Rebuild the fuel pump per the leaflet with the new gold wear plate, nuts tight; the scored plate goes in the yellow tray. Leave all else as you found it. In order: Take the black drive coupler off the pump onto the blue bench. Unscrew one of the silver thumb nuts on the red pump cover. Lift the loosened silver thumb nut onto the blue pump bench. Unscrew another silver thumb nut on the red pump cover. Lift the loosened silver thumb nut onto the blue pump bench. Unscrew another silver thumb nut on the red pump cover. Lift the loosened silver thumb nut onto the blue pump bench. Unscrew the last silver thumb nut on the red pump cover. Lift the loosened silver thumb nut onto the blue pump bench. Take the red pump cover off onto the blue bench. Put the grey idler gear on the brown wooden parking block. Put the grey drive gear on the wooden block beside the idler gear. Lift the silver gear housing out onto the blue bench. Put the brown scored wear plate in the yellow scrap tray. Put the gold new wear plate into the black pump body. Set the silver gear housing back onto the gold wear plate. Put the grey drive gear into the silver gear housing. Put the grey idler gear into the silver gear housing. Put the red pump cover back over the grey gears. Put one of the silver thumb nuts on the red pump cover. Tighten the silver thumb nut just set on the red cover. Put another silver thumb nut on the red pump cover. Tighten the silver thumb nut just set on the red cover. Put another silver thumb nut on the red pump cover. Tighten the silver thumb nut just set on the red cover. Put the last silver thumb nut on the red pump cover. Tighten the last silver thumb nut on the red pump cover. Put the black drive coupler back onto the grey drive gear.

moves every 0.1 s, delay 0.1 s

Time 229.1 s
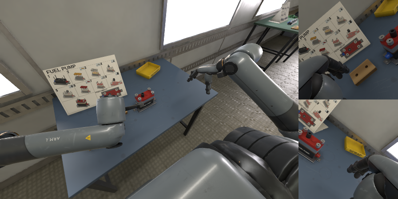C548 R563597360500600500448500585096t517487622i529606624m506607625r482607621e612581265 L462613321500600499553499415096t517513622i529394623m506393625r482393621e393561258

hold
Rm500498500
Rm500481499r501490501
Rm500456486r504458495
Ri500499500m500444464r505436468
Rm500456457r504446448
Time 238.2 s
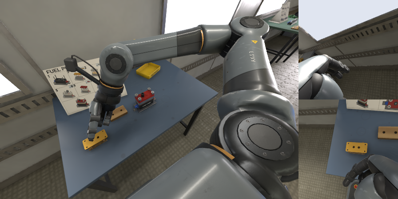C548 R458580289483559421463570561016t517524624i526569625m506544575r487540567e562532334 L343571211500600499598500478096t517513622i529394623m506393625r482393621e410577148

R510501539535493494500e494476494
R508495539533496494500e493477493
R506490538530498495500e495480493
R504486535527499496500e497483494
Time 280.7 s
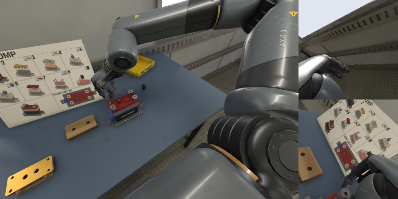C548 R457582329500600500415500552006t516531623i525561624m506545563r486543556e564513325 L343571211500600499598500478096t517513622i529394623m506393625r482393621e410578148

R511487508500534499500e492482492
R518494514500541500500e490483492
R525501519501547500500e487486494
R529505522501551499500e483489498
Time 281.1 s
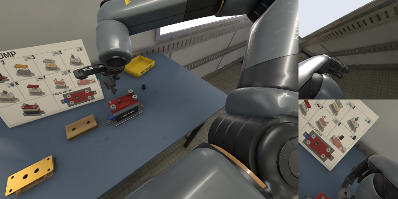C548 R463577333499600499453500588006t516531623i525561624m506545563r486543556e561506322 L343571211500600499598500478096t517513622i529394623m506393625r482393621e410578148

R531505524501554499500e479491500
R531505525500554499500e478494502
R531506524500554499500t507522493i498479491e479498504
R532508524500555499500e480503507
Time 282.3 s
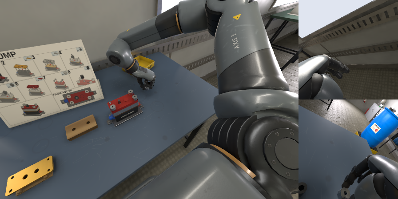C548 R496602359501600500600499505006t517530623i525561624m506545563r486543556e544515331 L343571211500600499598500478096t517513622i529394623m506393625r482393621e410578148

R501529500t501505499i499495499
R500519500t500499500i500501500
R500509500500499501500t500499500i500501500
Rt500498500i500501500
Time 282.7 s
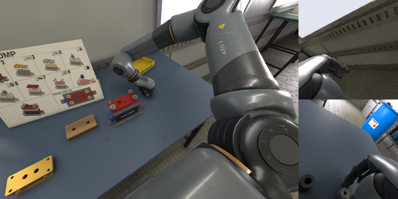C548 R496613359501600501600499502009t517529624i525563625m506545563r486543556e541520334 L343571211500600499598500478096t517513622i529394623m506393625r482393621e410578148

Rt500498500i500502500
Rt500495500i500505500m500500502r500499502
Ri500505500m500499506r500499505
Rm500498507r500499505
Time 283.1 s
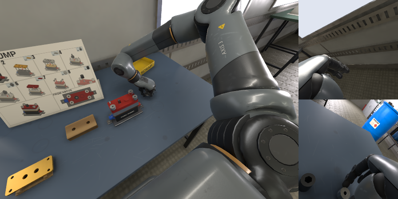C548 R496613359500600501600500503014t517526623i525566625m506545564r486543557e541520334 L343571211500600499598500478096t517513622i529394623m506393625r482393621e410578148

R500498500m500499507r500499505
R500491500m500500506r500499505
R500482500t500501500r500499504
R500469499500503500500r500499504
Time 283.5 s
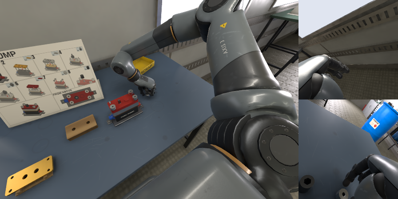C548 R496610359500600501600500503016t517523623i526569625m506543573r487541564e541520334 L343571211500600499598500478096t517513622i529394623m506393625r482393621e410578148

R499460497500508500500
R497459494500517500500m500500501
R495462491499526500500e499490495
R492469488499538500500
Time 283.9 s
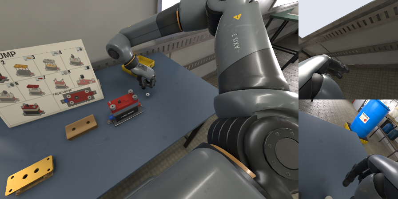C548 R495594357500600501599500484015t517524623i526569625m506543574r487540567e544515331 L343571211500600499598500478096t517513622i529394623m506393625r482393621e409578148

R491476485500547499500
R491481483500551499500
R490485482499554500500e514502500
R491491482499555501500e521501498
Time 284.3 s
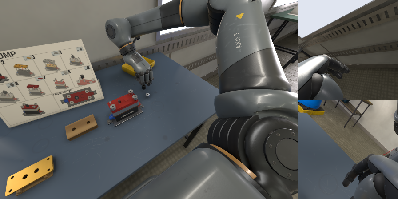C548 R491583351501600501566500425015t517524623i526569625m506543575r487540567e545514331 L343571211500600499598499478096t517513622i529394623m506393625r482393621e410578148

R491497482500554501500e529501495
R490501482500555501500e537506494
R490502482499555501500e543509492
R491502482499555501500
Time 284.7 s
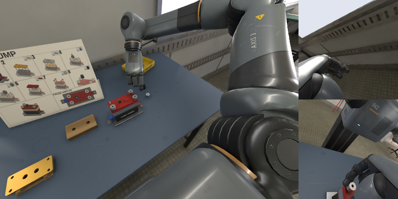C548 R487582343501600501490501400015t517524623i526569625m506543575r487540567e557515329 L343571211500600499598499478096t517513622i529394623m506393625r482393621e410578148

R491502482499553501500
R491502483500546501500e540510482
R492502486500539501500
R495502491500528501500
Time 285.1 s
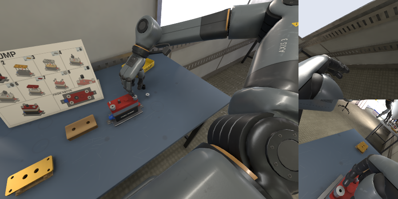C548 R483583336501600500427501432015t517524623i526569625m506543575r487540567e575518323 L343571211500600499598500478096t517513622i529394623m506393625r482393621e409578148

R497501494500517501500
R498501497500509501500
hold
hold
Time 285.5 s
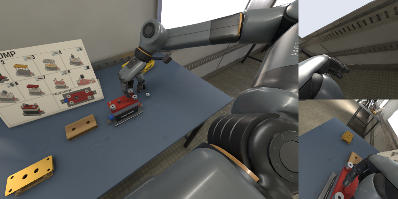C548 R482583334500600500413500451015t517524623i526569625m506543575r487540567e581520319 L343571211500600499598500478096t517513622i529394623m506393625r482393621e409578148

R501504500
R501508501
R500511501
R500511500t500502500i500497500
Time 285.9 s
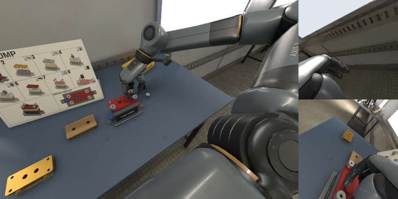C548 R482585334500600500413500451015t517524623i526569625m506543575r487540567e581520319 L343571211500600499598500478096t517513622i529394623m506393625r482393621e409578148

R500509500t500505500i500494500
R500505500
Rt500504500i500494500
Rt500499500i500498500
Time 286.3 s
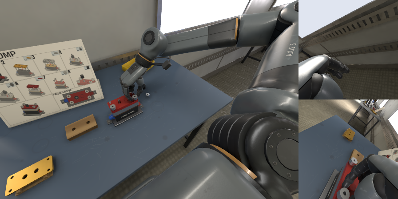C548 R482588334500600500413500451009t517528624i525564625m506543575r487540567e581521320 L343571211500600499598500478096t517513622i529394623m506393625r482393621e409578148

Rt501506498i500492497m500500499r500500499
R500500500499497500500t501513496i499486495m500500497r500500497
R500500500500482499500t502518494i499483493
R500500499500464500500t502518495m500500497r500500497
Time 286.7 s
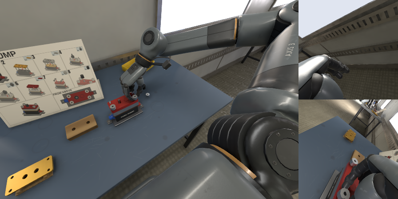C548 R482588334500600500416500446006t516530623i525562625m506544573r487540565e581521320 L343571211500600499598500478096t517513622i529394623m506393625r482393621e409578148

R499500499500451500500i499482493m500500497r500500497e461495522
R499500499500444500500t504520494i499480492m500500497r500500497
R500500498500442500500t504522492i498477490m500500497r500500497
R500500498500442500500t505523492m500500497r500500497e452496513
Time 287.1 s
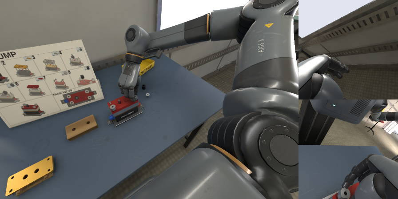C548 R482589333500600500475500403005t515531623i525561624m506544570r487540561e565520329 L343571211500600499598500478096t517513622i529394623m506393625r482393621e410578148

R500500498501441499500i498477490m500500497
R500499498501441499500m500500497r500501497
R501500499501441499500
R502500499501440500500t505521493i498478491m500501498e473490497
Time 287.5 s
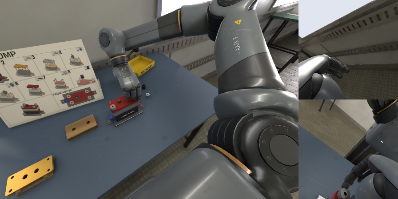C548 R482589332500600499559500419005t515531623i525561624m506544566r487541558e547518333 L343571211500600499598500478096t517513622i529394623m506393625r482393621e410578148

R502499499501441500500t505520493i498479491m500501498r500501499
R502500499501441500500t505519494i498480492e488482491
R502500500501441500500t505518494i499482492r500501499e495478488
R502500500501441500500t505517495i499483493
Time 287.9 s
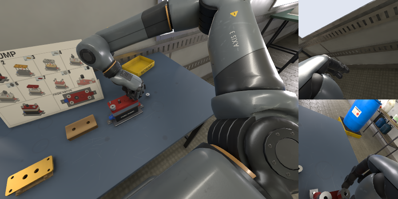C548 R483589332499600499600501495006t516531623i525561625m506545564r487542557e539513331 L343571211500600499598500478096t517513622i529394623m506393625r482393621e410578148

R502500501501441500500t504516495e516486491
R502500502500440500500
R502500502500441501500t503518494i498482493
R501500502500441501500t504519494i499481492
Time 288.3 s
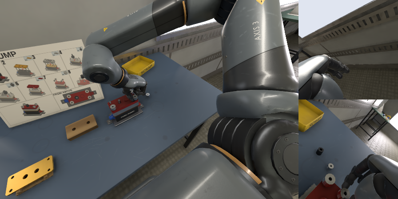C548 R484589333500600499567501574006t517530623i525561624m506545564r486542556e545507327 L343571211500600499598499478096t517513622i529394623m506393625r482393621e410578148

R501500502501441501500t504521493i498479491
R501500502500441501500
R500500501500443501500
R500500501500445501500
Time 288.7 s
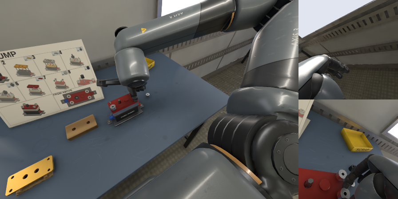C548 R484588334501600499486501599006t516530623i525561624m506545564r486542556e568511323 L343571211500600499598499478096t517513622i529394623m506393625r482393621e410578148

R499500501500449501500
R499500500499454501500t504518494i499482493
R500500500499470502500t501508498i499492497
R500500501500487502500t500499500i500501500
